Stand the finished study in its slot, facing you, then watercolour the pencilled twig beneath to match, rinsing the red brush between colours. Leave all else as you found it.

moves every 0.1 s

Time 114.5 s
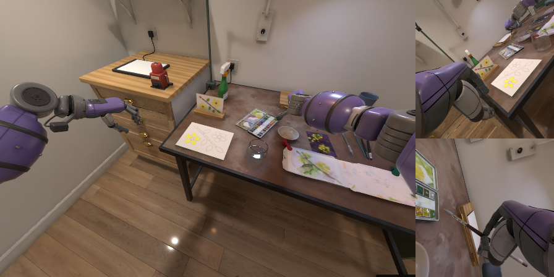C547 R613600394568570525496470595000t518537606i519554607m506545563r490543556e598546290 L433582341520596519431528433032t515477624i521430626m504430625r487429622e398561247

R506526507
R501517502502500501500
hold
R499502500500500500500
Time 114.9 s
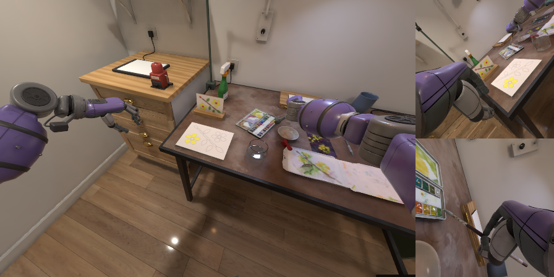C547 R615607396567570526498467594000t518537606i519554607m506545563r490543556e594550292 L433582341521596519431528433032t515477624i521430626m504430625r487429622e398561247

hold
R500500500
R500501499
R500506496
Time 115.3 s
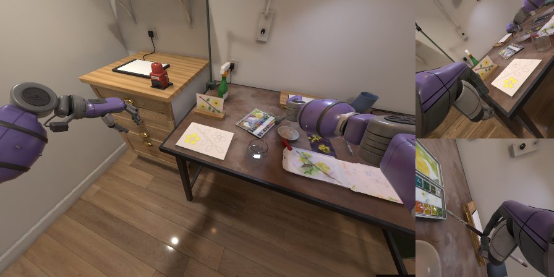C547 R615607396567570526498467594000t518537606i519554607m506545563r490543556e594551292 L433582341521596519431528433032t515477624i521430626m504430625r487429622e398561247

R500511494
R500511496
R500508498
R500506499t499511495i503487490
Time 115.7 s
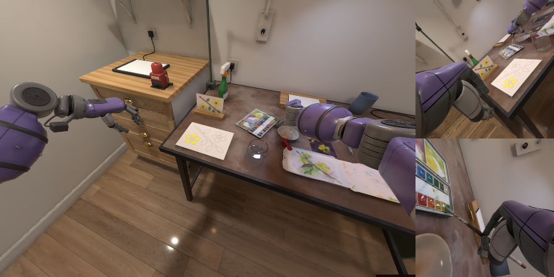C547 R615611394567570526498467594000t519537606i519554607m506545563r490543556e594552291 L433582341521596519431528433032t515477624i521430626m504430625r487429622e398561247

R501504499
R501502500
hold
hold
